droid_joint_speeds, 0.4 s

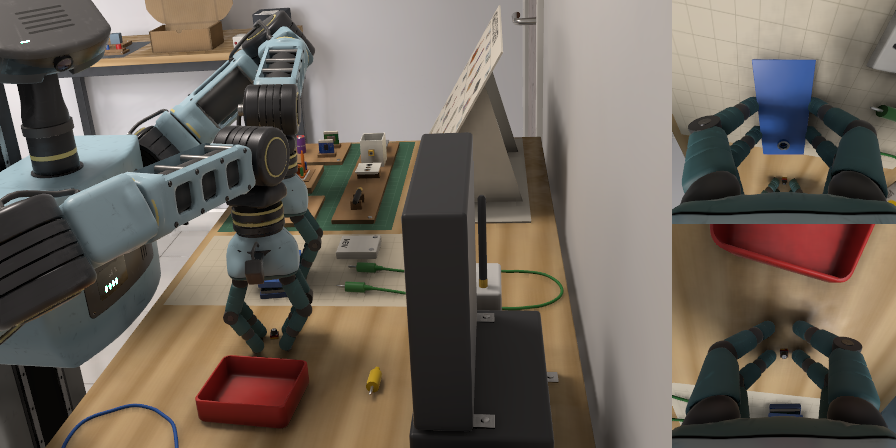R joints 126 40 -103 118 -63 90 62, 369 -117 16, 1 -6 -100, -98 -22 0, 17, tips 19 -17 131, 19 17 131, -19 17 131, -19 -17 131. L joints 130 33 -104 119 -53 80 92, 330 52 23, -5 -6 -100, 98 21 -6, 45, tips 19 30 130, 19 -31 131, -19 -31 131, -19 30 131. Torso joints 475. Base. Camera 679 -940 517, -24 89 -39, 97 22 -9

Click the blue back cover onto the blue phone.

[0.00, 0.00, 0.00, 0.00, 0.00, 0.00, 0.00, 0.85, 0.000, 0.000, 0.000, 0.000, 0.000, 0.000, 0.000, 0.000, 0.000, 0.000, 0.000, 0.000, 0.03, -0.08, -0.02, 0.01, -0.06, 0.01, 0.07, 0.73, 0.000, 0.000, 0.000, 0.000, 0.000, 0.000, 0.000, 0.000, 0.000, 0.000, 0.000, 0.000, 0.000, 0.000, 0.000, 0.000]
